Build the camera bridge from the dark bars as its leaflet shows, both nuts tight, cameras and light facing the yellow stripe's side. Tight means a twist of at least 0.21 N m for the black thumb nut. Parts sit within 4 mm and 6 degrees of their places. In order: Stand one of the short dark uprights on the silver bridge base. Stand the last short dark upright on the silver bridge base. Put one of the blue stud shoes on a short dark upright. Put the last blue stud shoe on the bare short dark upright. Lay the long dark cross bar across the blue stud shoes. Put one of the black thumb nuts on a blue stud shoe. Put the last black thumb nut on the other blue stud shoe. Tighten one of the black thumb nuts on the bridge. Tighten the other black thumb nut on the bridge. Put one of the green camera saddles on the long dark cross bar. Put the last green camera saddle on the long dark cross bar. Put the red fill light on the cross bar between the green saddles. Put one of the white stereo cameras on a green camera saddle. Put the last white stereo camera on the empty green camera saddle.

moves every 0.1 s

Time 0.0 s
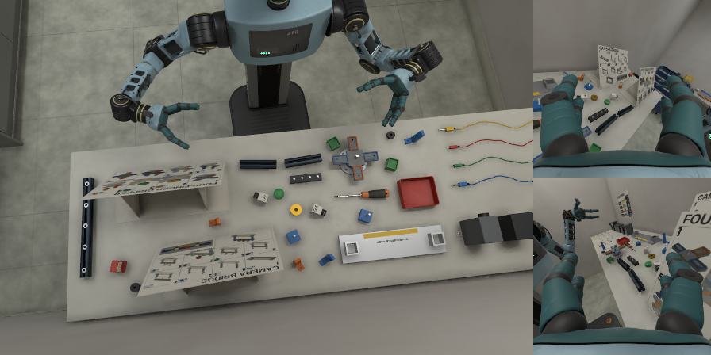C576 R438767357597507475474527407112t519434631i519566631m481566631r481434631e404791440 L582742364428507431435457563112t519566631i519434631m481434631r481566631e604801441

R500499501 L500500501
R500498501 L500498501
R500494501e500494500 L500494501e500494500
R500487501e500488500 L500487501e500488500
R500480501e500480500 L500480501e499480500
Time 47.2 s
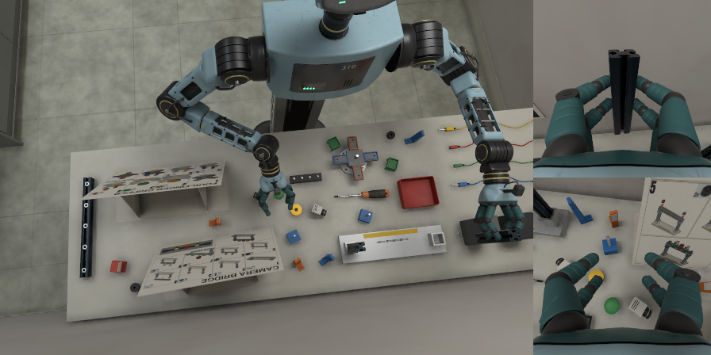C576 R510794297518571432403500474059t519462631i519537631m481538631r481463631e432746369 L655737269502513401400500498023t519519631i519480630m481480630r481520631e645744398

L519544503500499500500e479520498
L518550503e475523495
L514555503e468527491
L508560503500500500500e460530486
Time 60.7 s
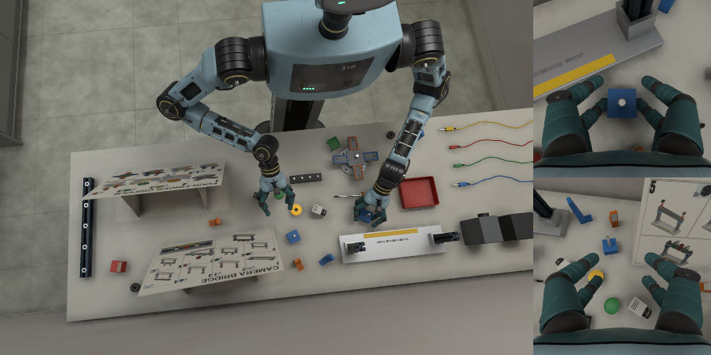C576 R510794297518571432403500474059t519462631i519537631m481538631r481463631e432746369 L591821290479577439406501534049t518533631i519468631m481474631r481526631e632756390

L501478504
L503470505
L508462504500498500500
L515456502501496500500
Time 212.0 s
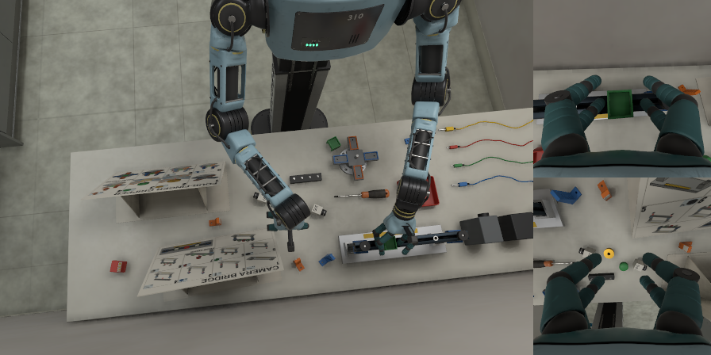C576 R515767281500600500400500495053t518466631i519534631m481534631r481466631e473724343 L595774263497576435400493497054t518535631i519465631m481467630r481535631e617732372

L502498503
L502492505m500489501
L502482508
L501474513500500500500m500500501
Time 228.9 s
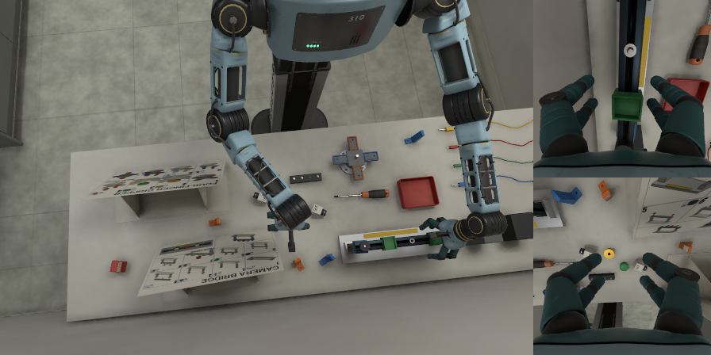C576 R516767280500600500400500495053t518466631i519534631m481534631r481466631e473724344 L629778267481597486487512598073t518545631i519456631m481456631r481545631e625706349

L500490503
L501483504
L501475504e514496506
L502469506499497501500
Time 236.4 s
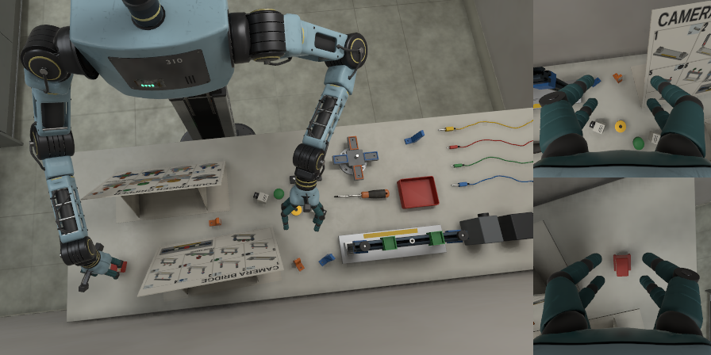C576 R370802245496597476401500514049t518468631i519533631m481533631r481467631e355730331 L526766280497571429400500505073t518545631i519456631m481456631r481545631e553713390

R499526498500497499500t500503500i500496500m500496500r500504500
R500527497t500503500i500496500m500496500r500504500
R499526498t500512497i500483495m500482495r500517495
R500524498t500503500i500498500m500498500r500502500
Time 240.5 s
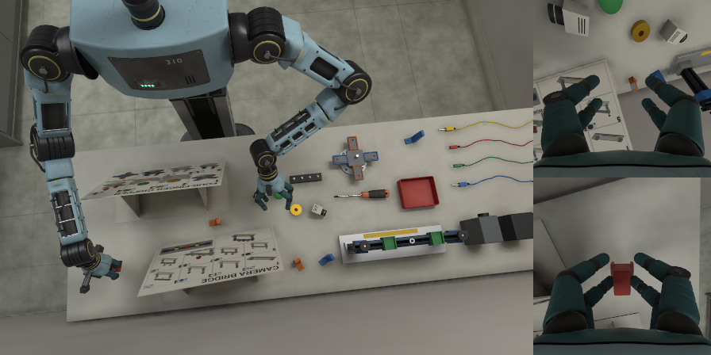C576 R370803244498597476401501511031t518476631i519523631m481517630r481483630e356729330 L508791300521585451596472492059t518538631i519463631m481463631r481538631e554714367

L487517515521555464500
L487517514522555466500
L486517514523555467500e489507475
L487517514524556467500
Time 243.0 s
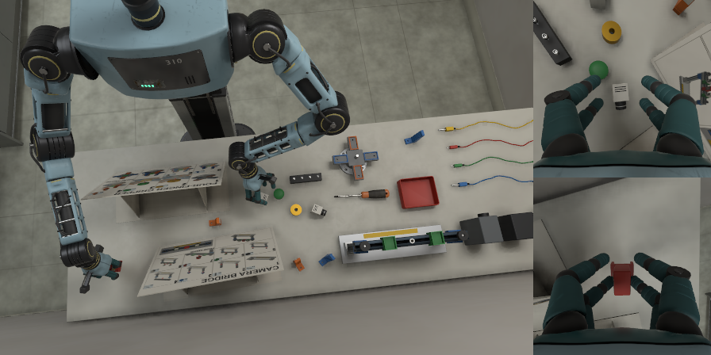C576 R370803244498597476401501511031t518476631i519523631m481517630r481483630e355729330 L499807310535587465458482411049t518530631i519465631m481465631r481532632e542720349

L505526495t500497500i500505500m500505500r500495499
L505525496i500505500m500505500
L504523497i500505500m500505500
L503516498t500494499i500509499m500509499r500491499
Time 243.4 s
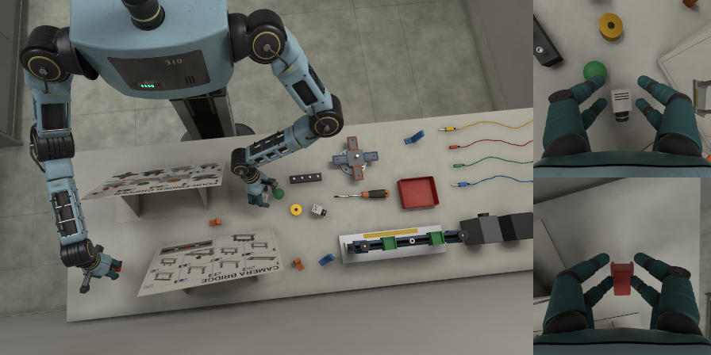C576 R370804244498597476401501511031t518476631i519523631m481517630r481483630e355729330 L500816308535587466457482411041t518528631i519471631m481470631r481528631e539723348

L502509500t500499500i500502500m500502500r500499500
Lt500501500r500501500
hold
L500500501
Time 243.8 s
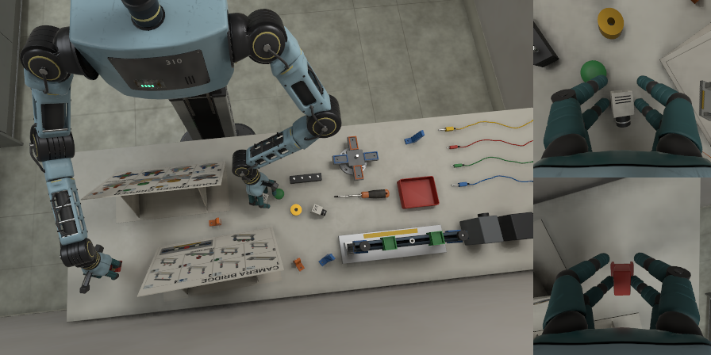C576 R369804244498597476401501511031t518476631i519523631m481517630r481483630e355729330 L501818308535587465457482411038t518527631i519473631m481473631r481527631e538724348

hold
Lm500509500r500491500
Lm500515498r500486498
Lm500518495r500482495
Lm500518494r500482494
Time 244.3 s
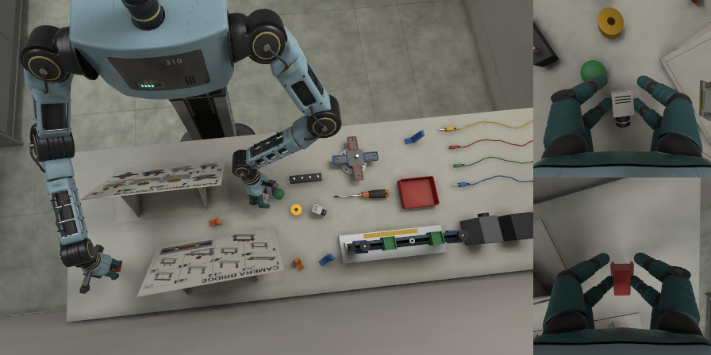C576 R370804244498597476401501511031t518476631i519523631m481517630r481483630e355729330 L501818308535587465457482411038t518527631i519473631m481479631r481521630e538724348

Lm500518494
hold
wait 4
R509491505501491501500 L500494501
R519482510503480502500 L499487502499500500500
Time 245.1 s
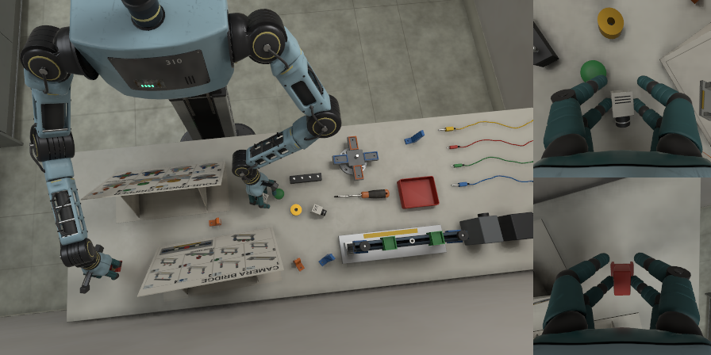C576 R370803244498597476400501510031t518476631i519523631m481517630r481483630e355729330 L501818308535587465457482411038t518527631i519473631m481479631r481521630e538724348

R532471516505467502500 L498477503
R540463520506458502500 L499470503498497502500
R547457523506451502500 L501469502494488507500
R550454525505447501500 L504471500488477512500
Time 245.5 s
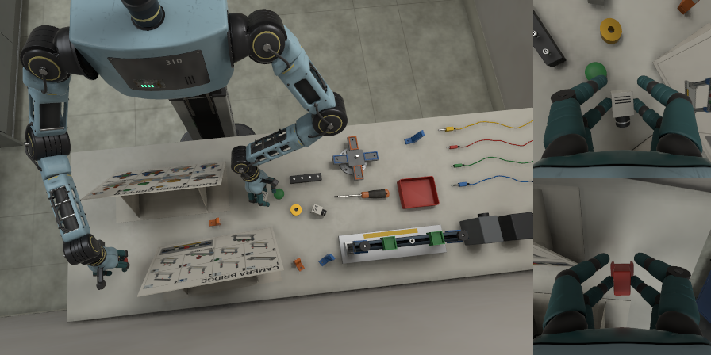C576 R381793249504598481405498470031t518476631i519524631m481517630r481483630e352728331 L500810309534587465461479410038t518527631i519473631m481479631r481521630e542721349

R552453526504444500500 L507475499482464519500
R553452527503443498500e495488486 L510479498478455524500
R553451527502443497500 L510482496476449528500
R553451526501444496500 L510483495476446530500
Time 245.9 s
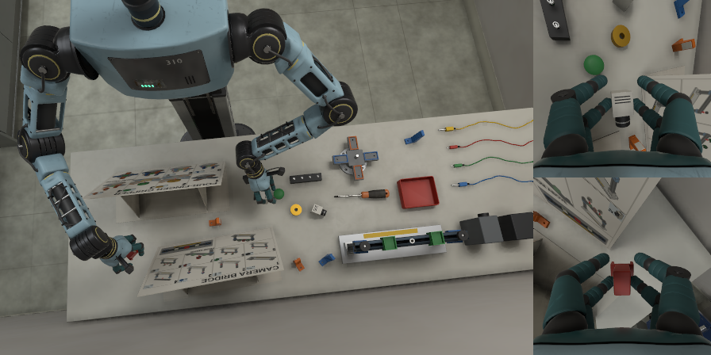C576 R398778257513599490439500421032t518476631i519524631m481517630r481483630e350725328 L502803308530587461509456411038t518527631i519473631m481479631r481520630e548718356

R550454525500446495500 L508483494476445531500
R547457523500449494500 L507482493477445532500
R540463520499456494500 L506482492477446533500
R532470516499465495500 L505482491478446534500
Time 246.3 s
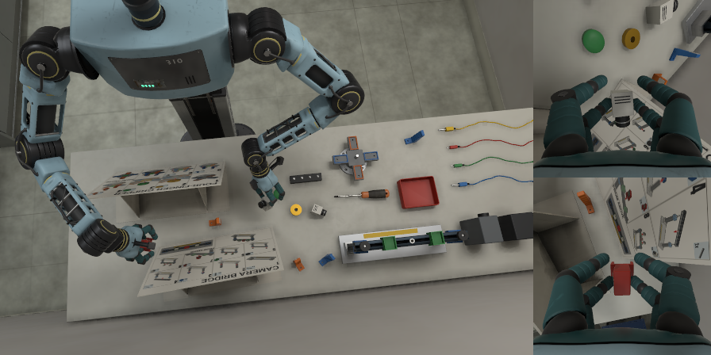C576 R414764264522598499490501400032t518476631i519524631m481517630r481483630e352722322 L505797305525586455571452448038t518527631i519473631m481479631r481520630e551717363

R520480511499477496500 L503483491479446535500e506495516
L501483490480446536500
L499483489481447537500
L498482488482447538500
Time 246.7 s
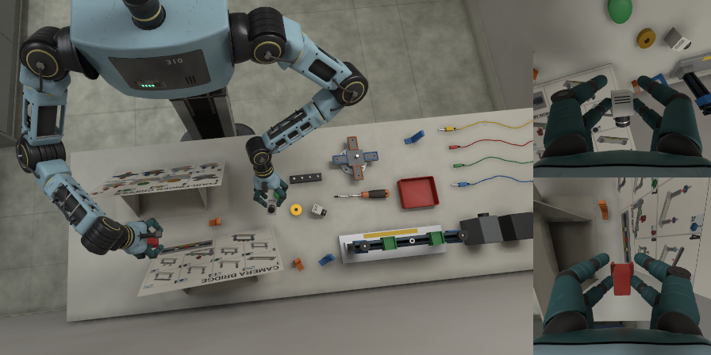C576 R419760267525597502510500401032t518476631i519524631m481517630r481483630e353721320 L505792302520584450598482509038t518527631i519473631m481479631r481520630e553716369

L496482487482447539500
L495482486483447540500
L494483485484448541500
L493483485485449542500
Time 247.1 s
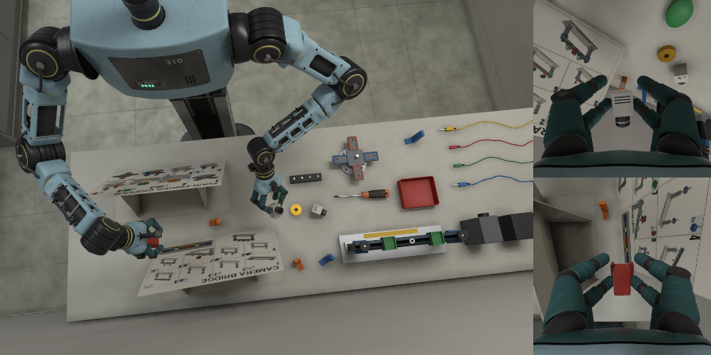C576 R419759267525597503510500401032t518476631i519524631m481517630r481483630e354721320 L504786297514582444574528561038t518527631i519473631m481479631r481520630e552717373

L491483484486449542500
L489483483487449543500e486515513
L487482482488450544500
L486482481489451545500
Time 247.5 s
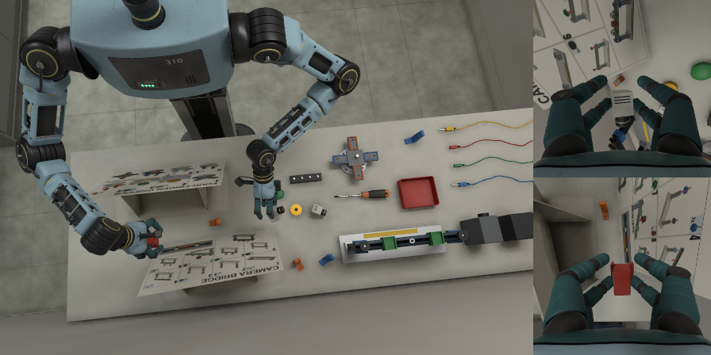C576 R419759267525597503510500401032t518476631i519524631m481517630r481483630e354721320 L501781291508579440511560580038t518527631i519473631m481479631r481520630e548721378

L485482481490451545500
R500499502 L484483480491451546500
L483483479492452547500
L482483478493453547500
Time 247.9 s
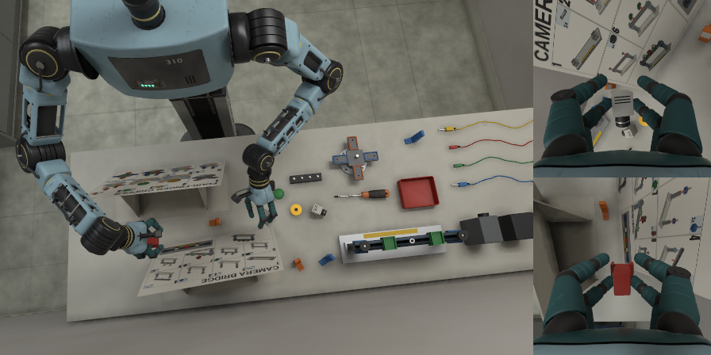C576 R419759267525597503510500401032t518476631i519524631m481517630r481483630e354721320 L495776284502576435441554561038t518527631i519473631m481479631r481520630e538730383

L481484479494455546500e448528508
L481485480495458543500e447525504
L483487483496465537500
L486489486496472530500
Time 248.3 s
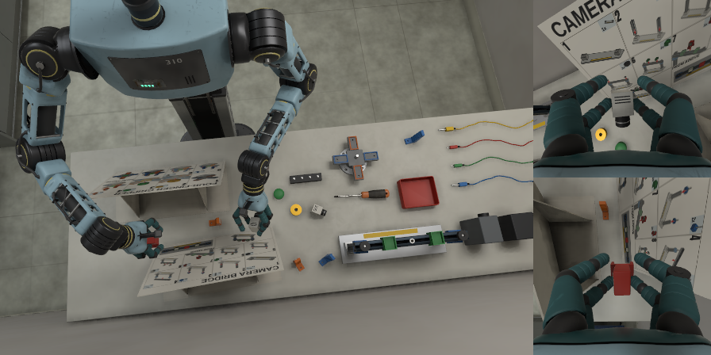C576 R419759267525597503510500401032t518476631i519524631m481517630r481483630e354721320 L489771277498573431404516521038t518527631i519473631m481479631r481520630e522738385

L491492491497482519500
hold
L498498499
hold
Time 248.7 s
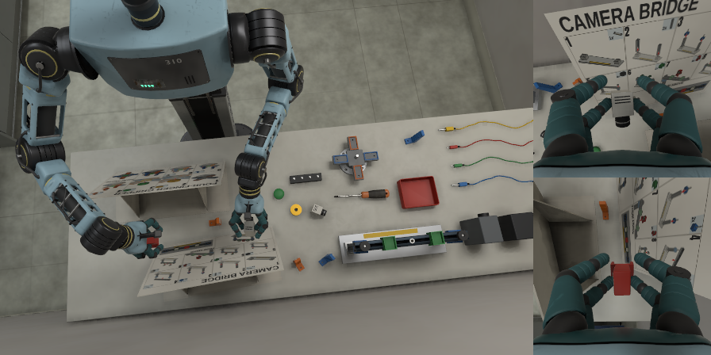C576 R419759267525597503510500401032t518476631i519524631m481517630r481483630e354721320 L487769275497571429400500505038t518527631i519473631m481479631r481520630e514740385

hold
hold
B500501500
B500505500
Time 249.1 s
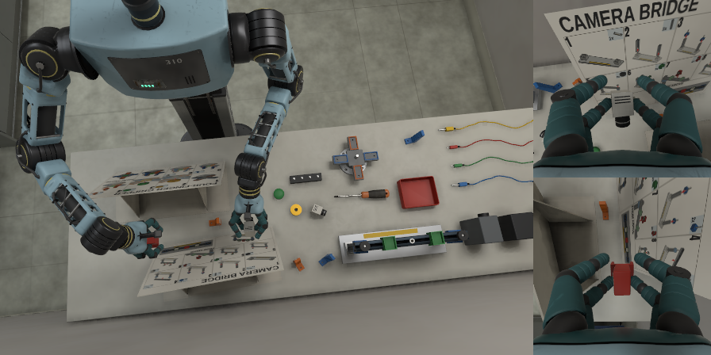C576 R419759267525597503510500401032t518476631i519524631m481517630r481483630e354721320 L487769275497571429400500505038t518527631i519473631m481479631r481520630e514740385

B500510500
B500516500
B500522500
B500527500
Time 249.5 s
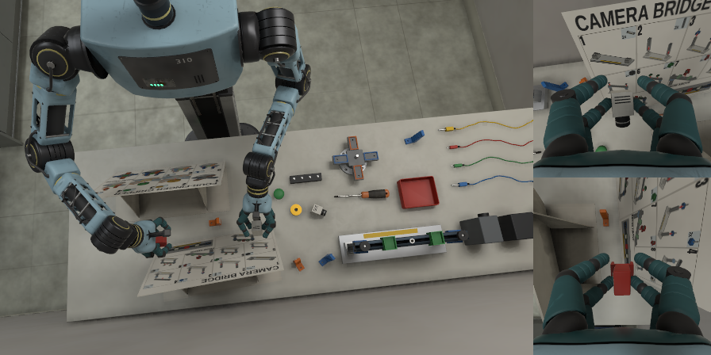C576 R426759268525597503510500401032t518476631i519524631m481517630r481483630e360721321 L494769275497571429400501505038t518527631i519473631m481479631r481520630e521740386

B500532500
B500537500
B500542500
B500546500
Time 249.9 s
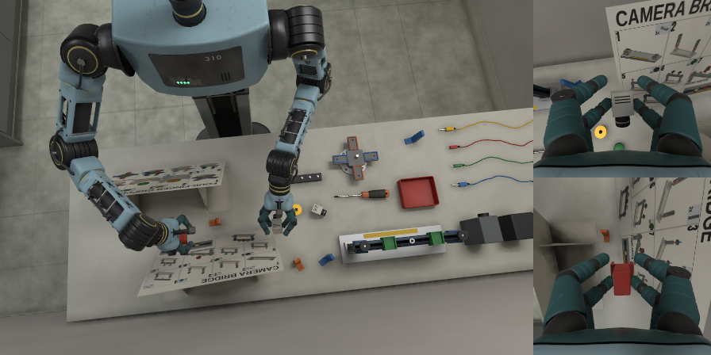C576 R443759270525597503510500401032t518476631i519524631m481517630r481483630e375721322 L510769277497571429400501505038t518527631i519473631m481479631r481520630e536740387

B500550500
B500553500
B500557500
B500560500
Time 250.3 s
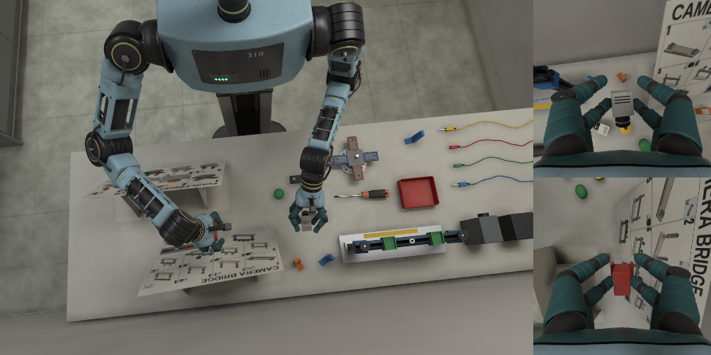C576 R466759272525597503510500401032t518476631i519524631m481517630r481483630e397721325 L534769279497571429400501505038t518527631i519473631m481479631r481520630e558740390

B500563500
B500565500
B499567500
B499569500
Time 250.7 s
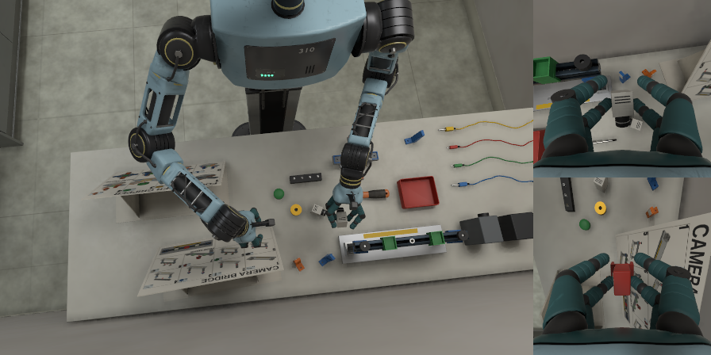C576 R494759275525597503510500401032t518476631i519524631m481517630r481483630e425721328 L562769282497571429400500505038t518527631i519473631m481479631r481520630e586740392

B500570500
B500570500
B500570500
B500570500
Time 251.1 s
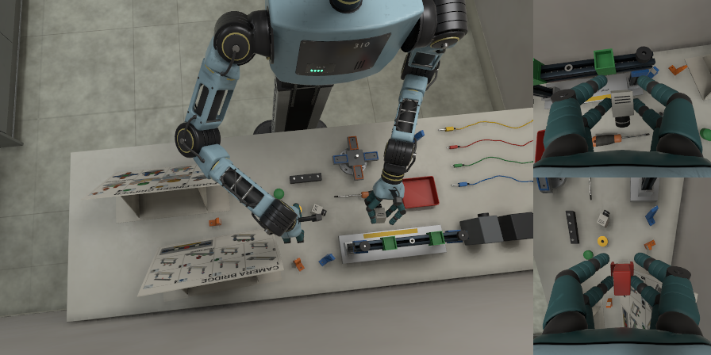C576 R524759278525597503510500401032t518476631i519524631m481517630r481483630e455721331 L592769285497571429400500505038t518527631i519473631m481479631r481520630e615740396

B500569500
B500568501
B500566501
B500564500
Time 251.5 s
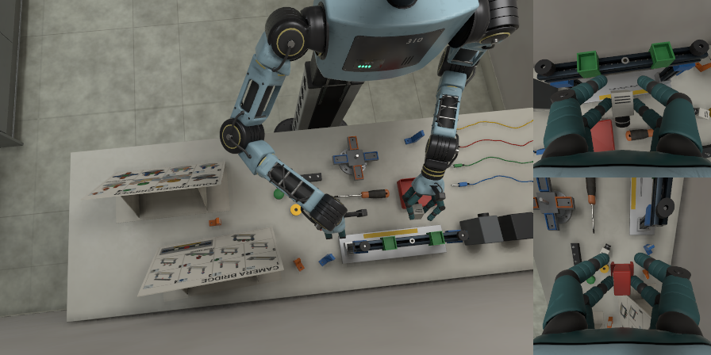C576 R553759281525597503511500401032t518476631i519524631m481517630r481483630e484721333 L621769288497571429400500505038t518527631i519473631m481479631r481520630e644740399

B500561500
B500558500
B500555500
B500552500
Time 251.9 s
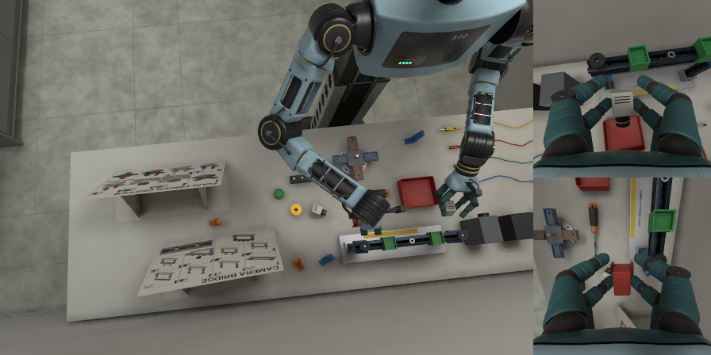C576 R577759283525597503511500401032t518476631i519524631m481517630r481483630e508721336 L645769291497571429400500505038t518527631i519473631m481479631r481520630e669740401

B500548500
B500543500
B500538500
B500534500
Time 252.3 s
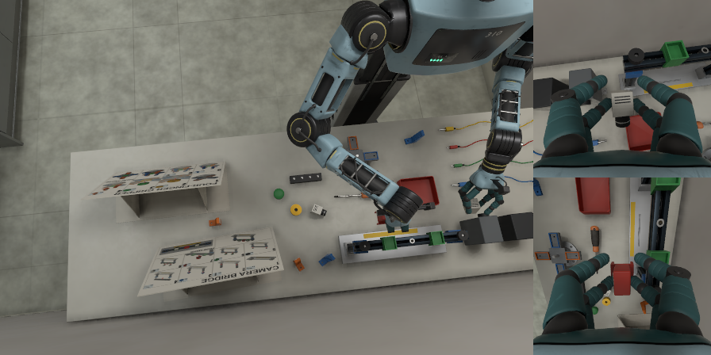C576 R595759285525597503511500401032t518476631i519524631m481517630r481483630e527721338 L663769293497571429400500505038t518527631i519473631m481479631r481520630e688740403

B500529500
B500523500
B500518500
B500513500
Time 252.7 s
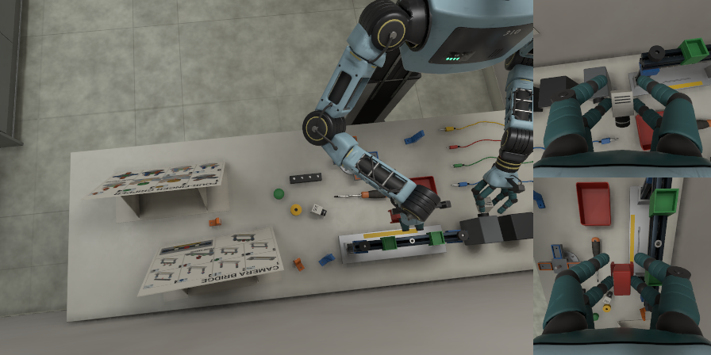C576 R604759286525597503511500401032t518476631i519524631m481517630r481483630e538721339 L672769294497571429400500505038t518527631i519473631m481479631r481520630e698740404

B500507500
hold
hold
R500488492
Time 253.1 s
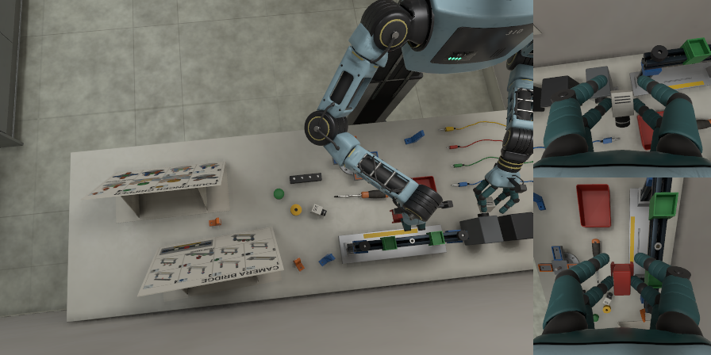C576 R605759286525597503511500401032t518476631i519524631m481517630r481483630e539721339 L673769294497571429400500505038t518527631i519473631m481479631r481520630e700740404

R503478481
R507478463
R510489452
R509505453
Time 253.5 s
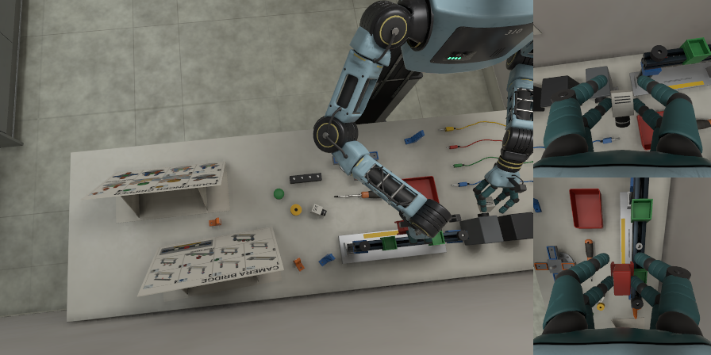C576 R607754275525597503511501401032t518476631i519524631m481517630r481483630e545717333 L673769294497571429400500505038t518527631i519473631m481479631r481520630e700740404

R506517463
R503517478
hold
R500504498
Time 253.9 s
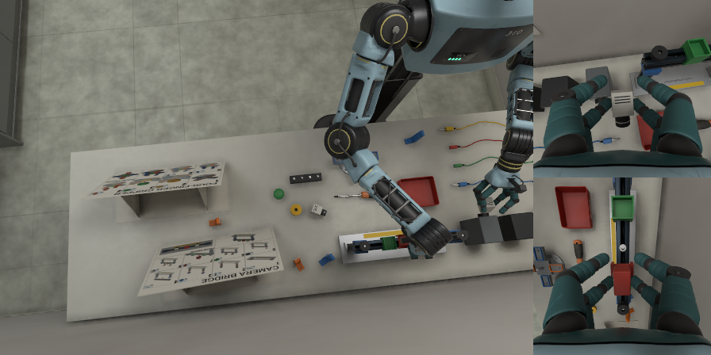C576 R608759267525597503511501401032t518476631i519524631m481517630r481483630e551715328 L673769294497571429400500505038t518527631i519473631m481479631r481520630e700740404

hold
hold
hold
hold
hold
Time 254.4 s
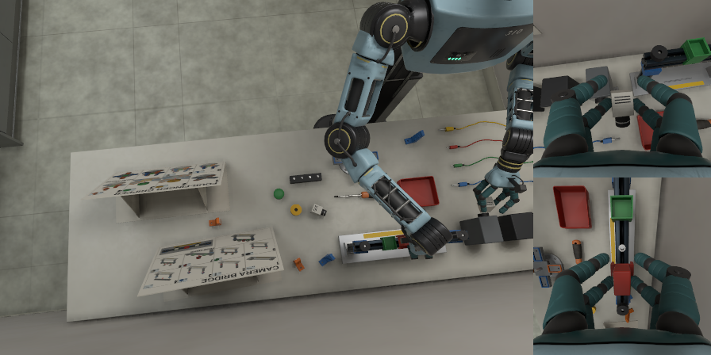C576 R608759267525597503511500401032t518476631i519524631m481517630r481483630e551715328 L673769294497571429400500505038t518527631i519473631m481479631r481520630e700740404

hold
R500500502
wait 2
R511503502
R521507503500500501500
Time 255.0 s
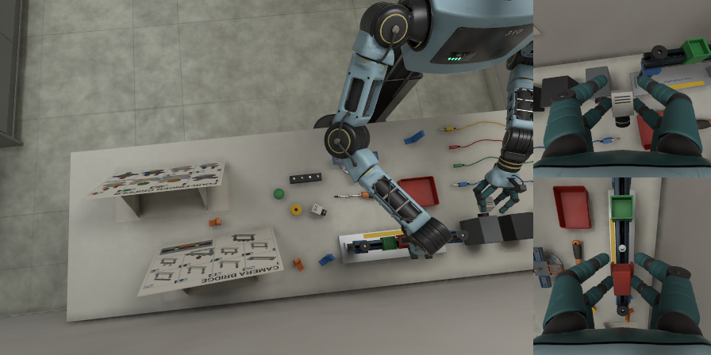C576 R609760267525597503511500401032t518476631i519524631m481517630r481483630e552715328 L673769294497571429400500505038t518527631i519473631m481479631r481520630e700740404

R529510504
R529511505
R522511504
R513511503
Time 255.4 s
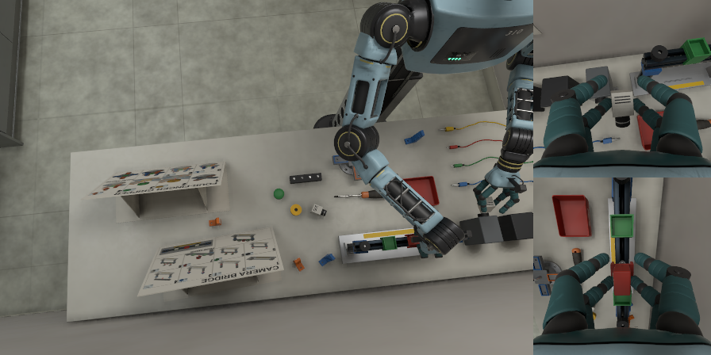C576 R617763268524597503511500401032t518476631i519524631m481517630r481483630e558716327 L673769294497571429400500505038t518527631i519473631m481479631r481520630e700740404

R505511502
R501510501
R500509501
R500508501
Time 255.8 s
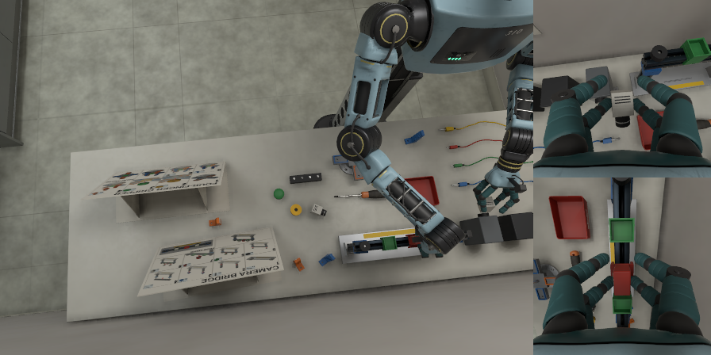C576 R619767268524597503511500401032t518476631i519524631m481517630r481483630e560717328 L673769294497571429400500505038t518527631i519473631m481479631r481520630e700740404

R500508502
R500508502
R500508502
R499508501
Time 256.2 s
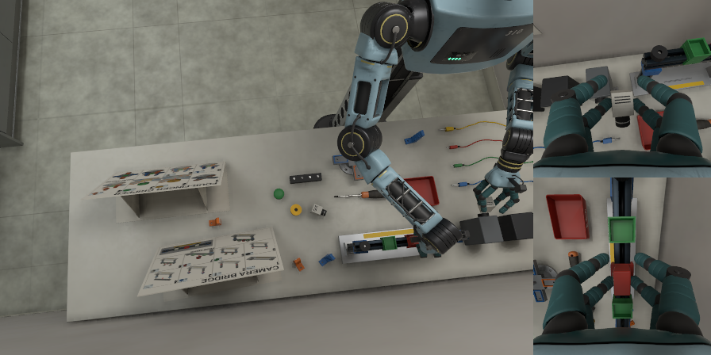C576 R619770268524597503511500401032t518476631i519524631m481517630r481483630e560717328 L673769294497571429400500505038t518527631i519473631m481479631r481520630e700740404

hold
hold
R500500501
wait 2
Rm500491497r500509497
Rm500501500r500500501
Rt500498500i500502500m500502500r500498500
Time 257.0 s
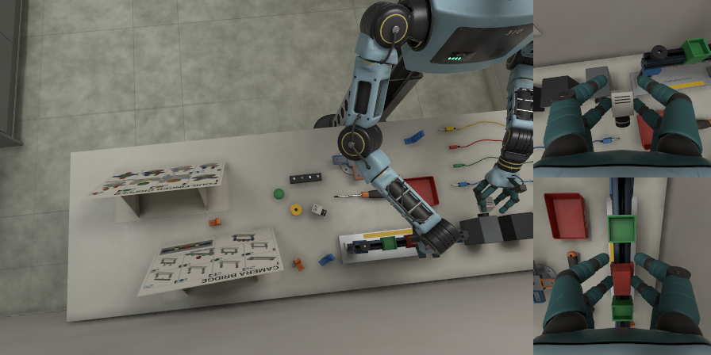C576 R619771268524597503511500401032t518476631i519524631m481519630r481481630e560717328 L673769294497571429400500505038t518527631i519473631m481479631r481520630e700740404

Rt500495500i500505500m500504500r500496500
Rt500489500i500511500m500514500r500486500
Rt500488500i500512500m500519500r500480500
Ri500510500m500515500r500485500
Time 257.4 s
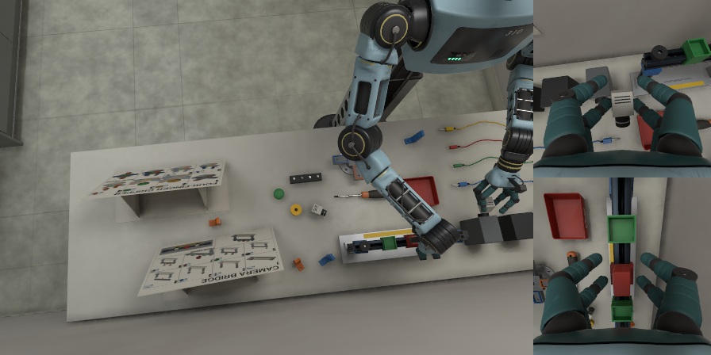C576 R619771268524597503511500401053t518465631i519534631m481532631r481467631e560718329 L673769294497571429400500505038t518527631i519473631m481479631r481520630e700740404

Rm500509500
Rr500497500
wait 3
R499496501
R499491501
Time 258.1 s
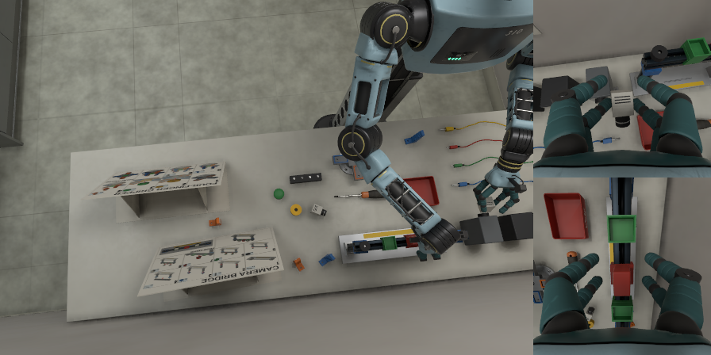C576 R619771268524597503511500401059t518462631i519538631m481538631r481463631e560718329 L673769294497571429400500505038t518527631i519473631m481479631r481520630e700740404

R497482501
R496473501500499501500
R491467503499493502500
R485467506497482505500
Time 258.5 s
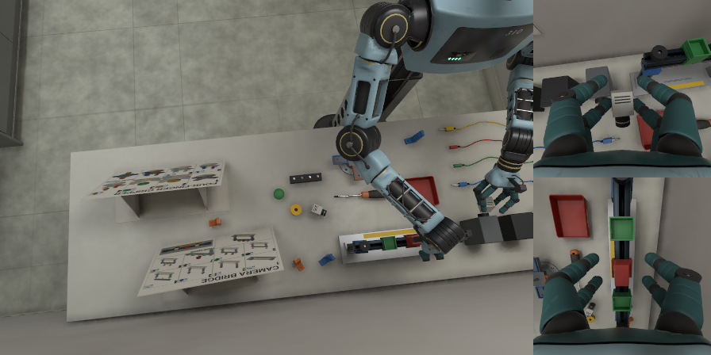C576 R618764268523597503512500401059t518462631i519538631m481538631r481462631e559716328 L673769294497571429400500505038t518527631i519473631m481479631r481520630e700740404

R475473511494468508500
R465481517492455511500
R455492522493445514500
R447501526494439516500e459488505
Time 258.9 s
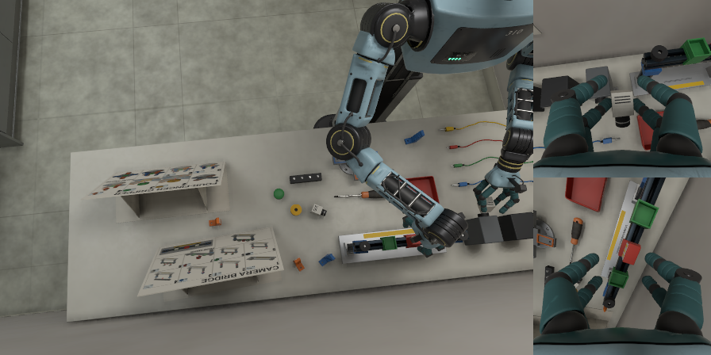C576 R608757272512599502551495414059t518462631i519538631m481538631r481462631e550713327 L673769294497571429400500505038t518527631i519473631m481479631r481520630e700740404

R440511528497436517500
R436519530500434517500
R434528531504435517500
R433535532507436518500
